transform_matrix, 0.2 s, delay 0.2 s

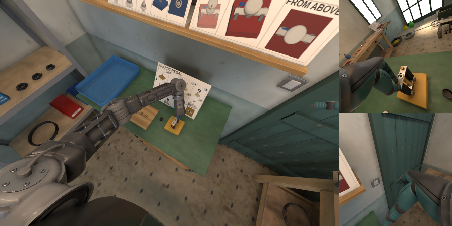R 539 -258 612, 49 29 -82, 50 -87 0, 96, tips 15 -12 123, 21 106 124, 4 106 125, -13 107 122. L 519 150 141, 0 -1 -100, 75 66 0, 0, tips 16 -37 124, 16 -58 124, 7 -45 63, -10 -43 56. Base. Head 31 64. Camera 213 32 846, 38 22 -90, 51 -86 0
right matrix: 0.712 0.500 0.493 0.539 0.410 -0.866 0.287 -0.258 0.571 -0.002 -0.821 0.612; gripper: 0.096; thumb: 0.015 -0.012 0.123; index: 0.021 0.106 0.124; middle: 0.004 0.106 0.125; ring: -0.013 0.107 0.122
left matrix: -0.661 0.750 0.002 0.519 0.750 0.661 -0.007 0.150 -0.007 -0.003 -1.000 0.141; gripper: 0.000; thumb: 0.016 -0.037 0.124; index: 0.016 -0.058 0.124; middle: 0.007 -0.045 0.063; ring: -0.010 -0.043 0.056
base: 0.000 0.000 0.000
head: 0.533 1.115

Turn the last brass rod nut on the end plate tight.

right matrix: 0.711 0.501 0.493 0.539 0.410 -0.866 0.288 -0.258 0.571 -0.003 -0.821 0.612
left matrix: -0.662 0.749 0.001 0.519 0.749 0.662 -0.005 0.150 -0.004 -0.002 -1.000 0.141; thumb: 0.015 -0.041 0.122; index: 0.016 -0.054 0.123
